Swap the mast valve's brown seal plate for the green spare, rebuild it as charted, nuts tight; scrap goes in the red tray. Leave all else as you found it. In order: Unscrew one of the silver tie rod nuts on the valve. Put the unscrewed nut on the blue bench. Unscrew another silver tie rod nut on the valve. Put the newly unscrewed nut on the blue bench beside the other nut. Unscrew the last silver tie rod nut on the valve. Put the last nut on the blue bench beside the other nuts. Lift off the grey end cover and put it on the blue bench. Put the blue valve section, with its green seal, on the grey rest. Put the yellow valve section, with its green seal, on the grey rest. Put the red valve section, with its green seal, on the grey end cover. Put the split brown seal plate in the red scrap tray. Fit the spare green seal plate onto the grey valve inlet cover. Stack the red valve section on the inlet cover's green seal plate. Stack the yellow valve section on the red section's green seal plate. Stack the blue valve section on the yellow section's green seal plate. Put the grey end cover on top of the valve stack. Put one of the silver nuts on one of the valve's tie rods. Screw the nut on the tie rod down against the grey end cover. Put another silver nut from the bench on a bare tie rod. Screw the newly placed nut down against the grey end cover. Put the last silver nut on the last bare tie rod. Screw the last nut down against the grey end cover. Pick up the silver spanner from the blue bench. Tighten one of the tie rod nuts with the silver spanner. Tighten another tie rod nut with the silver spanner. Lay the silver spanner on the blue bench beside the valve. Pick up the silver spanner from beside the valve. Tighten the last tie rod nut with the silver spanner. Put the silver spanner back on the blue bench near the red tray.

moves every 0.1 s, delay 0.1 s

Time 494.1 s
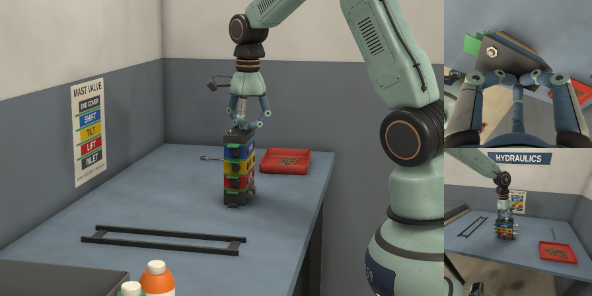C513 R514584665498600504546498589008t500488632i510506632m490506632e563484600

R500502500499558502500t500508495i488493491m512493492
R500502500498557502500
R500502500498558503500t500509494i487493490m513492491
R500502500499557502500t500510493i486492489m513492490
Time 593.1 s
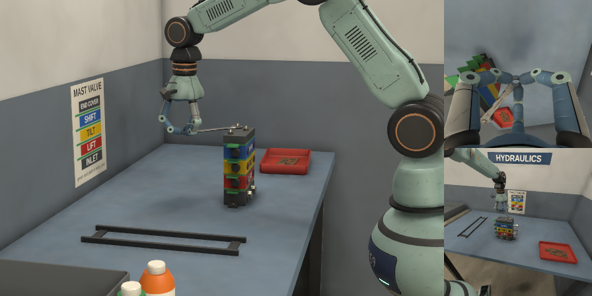C513 R474585660499600504456496590014t500482632i512504632m488508631e546497620

R495500544501532501500
R500500537501527501500i492495494m509484489
R503500531500523500500
R505500525500518500500
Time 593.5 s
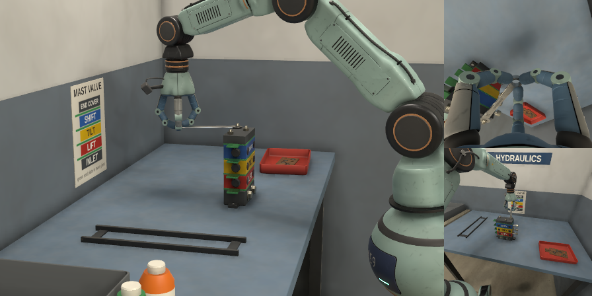C513 R471585676501600504500496600014t500482632i512504632m488508631e542505629

R505501520501514500500
R504500512501508501500
hold
hold
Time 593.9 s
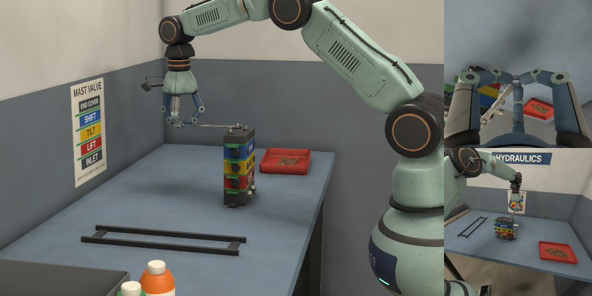C513 R472585683501600504517496599014t500482632i512504632m488507631e542506632

hold
R504500509500506500500
R506500515500511500500
R505501512500508500500
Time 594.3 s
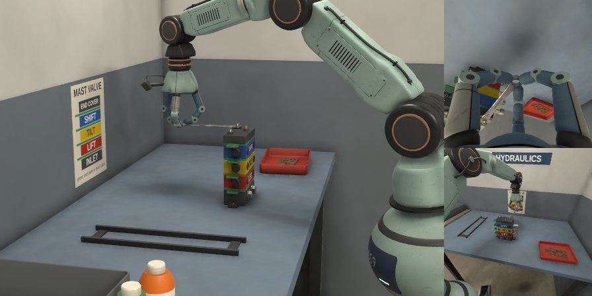C513 R473585685502600504523496597014t500482632i512504632m488507631e541508634

R503500505
hold
hold
R505500508501506500500
